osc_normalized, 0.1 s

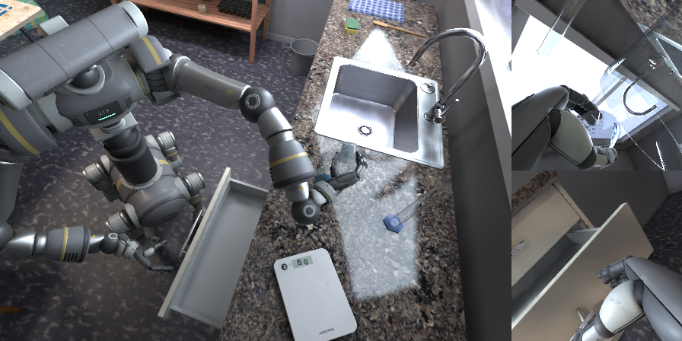R 505 -60 77, 22 95 -24, 94 -27 -20, 81, tips 13 -10 103, 18 89 104, 3 90 105, -11 90 102, -24 88 86. L 685 495 489, -68 71 19, -73 -66 -14, 40, tips 13 -13 104, 17 -65 105, 4 -66 106, -11 -61 102, -23 -61 91. Camera 852 15 1070, -40 35 -85, 58 81 6

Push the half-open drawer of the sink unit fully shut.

[0.000, 0.000, -0.002, 0.000, 0.000, 0.000, -1.00, 0.000, 0.000, 0.000, 0.000, 0.000, 0.000, 0.000, 0.000, 0.000, 0.000, 0.000, 0.000, 0.000, 0.000, 0.000, 0.000, 0.001, 0.000, 0.000, 0.000, 0.000, 0.38, 0.000, 0.000, 0.000, 0.000, 0.000, 0.000, 0.000, 0.000, 0.000, 0.000, 0.000, 0.000, 0.000, 0.000, 0.000]
